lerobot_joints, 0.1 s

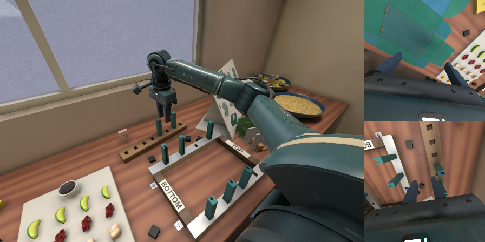R joints 80 45 -67 82 -99 105 -59, 531 -288 153, -1 0 -100, 100 5 -1, 35. L joints 108 88 -89 115 -81 107 -134, 340 418 216, 0 0 -100, 30 -95 0, 110. Torso joints 397. Base. Camera 99 -52 490, 65 -48 -59, -60 -80 0
{"right_j1.pos": 80.2, "right_j2.pos": 44.9, "right_j3.pos": -67.2, "right_j4.pos": 81.6, "right_j5.pos": -99.2, "right_j6.pos": 104.9, "right_j7.pos": -58.7, "right_grip.pos": 32, "left_j1.pos": 108.4, "left_j2.pos": 87.7, "left_j3.pos": -88.9, "left_j4.pos": 115.1, "left_j5.pos": -80.9, "left_j6.pos": 107.3, "left_j7.pos": -133.7, "left_grip.pos": 100, "t1.pos": 396.5, "forward.pos": 0.0, "left.pos": 0.0, "turn_left.pos": 0.0}

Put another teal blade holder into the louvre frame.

{"right_j1.pos": 82.5, "right_j2.pos": 38.0, "right_j3.pos": -68.8, "right_j4.pos": 68.7, "right_j5.pos": -102.0, "right_j6.pos": 103.3, "right_j7.pos": -66.2, "right_grip.pos": 32, "left_j1.pos": 108.4, "left_j2.pos": 87.8, "left_j3.pos": -88.9, "left_j4.pos": 115.1, "left_j5.pos": -80.8, "left_j6.pos": 107.3, "left_j7.pos": -133.7, "left_grip.pos": 100, "t1.pos": 396.5, "forward.pos": 0.1, "left.pos": 0.0, "turn_left.pos": 0.0}
